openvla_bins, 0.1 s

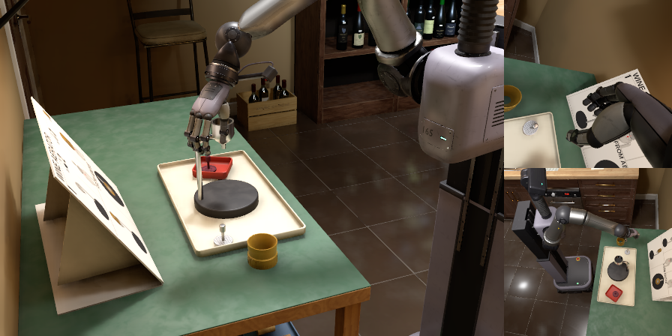R -72 -46 1078, 3 89 45, -54 39 -74, 44, tips 12 11 105, 18 68 105, 4 67 106, -10 68 102. Base. Camera 666, -3 -89 -45

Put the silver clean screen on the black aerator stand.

129 148 138 129 135 130 141 128 128 128 128 128 128 128 128 128 128 128 128 128 128 128
